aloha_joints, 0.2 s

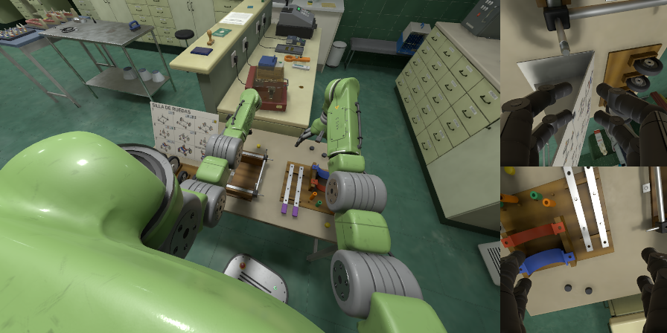R joints -23 48 34 26 127 139 59, 635 34 254, 0 0 -100, 0 100 0, 126, tips 18 -74 147, 18 74 147, -18 74 147, -18 -74 147. L joints 15 33 44 15 102 129 122, 555 457 162, -32 44 -84, -95 -20 26, 26, tips 18 21 147, 18 -21 147, -18 -21 147, -18 21 147. Torso joints 787. Base. Head 30 55. Camera 98 38 794, 49 28 -83, 50 -86 0
[0.263, 0.579, 0.766, 0.261, 1.787, 2.251, 2.136, 0.21, 0.018, 0.021, 0.147, 0.018, -0.021, 0.147, -0.018, -0.021, 0.147, -0.018, 0.021, 0.147, -0.397, 0.838, 0.595, 0.462, 2.211, 2.426, 1.038, 1.00, 0.018, -0.074, 0.147, 0.018, 0.074, 0.147, -0.018, 0.074, 0.147, -0.018, -0.074, 0.147, 0.787, 0.000, 0.000, 0.000, 0.528, 0.968]

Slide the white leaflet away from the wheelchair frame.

[0.280, 0.601, 0.701, 0.287, 1.795, 2.161, 2.076, 0.21, 0.018, 0.021, 0.147, 0.018, -0.021, 0.147, -0.018, -0.021, 0.147, -0.018, 0.021, 0.147, -0.397, 0.839, 0.624, 0.430, 2.211, 2.427, 1.038, 1.00, 0.018, -0.074, 0.147, 0.018, 0.074, 0.147, -0.018, 0.074, 0.147, -0.018, -0.074, 0.147, 0.782, 0.000, 0.000, 0.000, 0.528, 0.968]
